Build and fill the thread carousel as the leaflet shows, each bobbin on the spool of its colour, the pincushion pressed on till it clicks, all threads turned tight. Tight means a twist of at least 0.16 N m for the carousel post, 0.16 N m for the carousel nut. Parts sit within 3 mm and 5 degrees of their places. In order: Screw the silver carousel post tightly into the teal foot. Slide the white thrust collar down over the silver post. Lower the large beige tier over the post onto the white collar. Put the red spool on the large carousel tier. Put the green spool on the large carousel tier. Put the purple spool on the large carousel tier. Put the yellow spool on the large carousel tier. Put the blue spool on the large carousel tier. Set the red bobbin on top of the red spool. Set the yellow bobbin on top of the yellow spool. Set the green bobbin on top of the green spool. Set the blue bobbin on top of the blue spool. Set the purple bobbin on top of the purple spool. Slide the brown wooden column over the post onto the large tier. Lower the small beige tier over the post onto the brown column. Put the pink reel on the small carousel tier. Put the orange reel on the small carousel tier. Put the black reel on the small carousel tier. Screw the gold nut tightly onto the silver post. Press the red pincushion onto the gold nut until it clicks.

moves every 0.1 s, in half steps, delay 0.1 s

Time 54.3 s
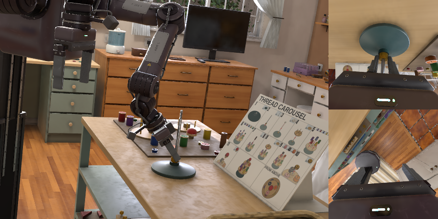C512 R456551519499600500469500405110e377464514 L528621626561579509484501599026e503510662

L493502496502526500500
L492502498500518500500
L492502498500510500500
L494502499502508500500
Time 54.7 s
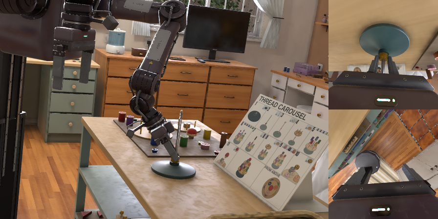C512 R455551519499600500469500405110e377464514 L528621626562579501498501600025e504507665

hold
hold
L494502499500502500517
hold
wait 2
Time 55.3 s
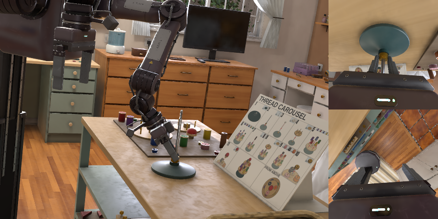C512 R456551519499600500469500405110e377464514 L528621626562579500499500600025e504507665

hold
hold
L492498498
L484488499
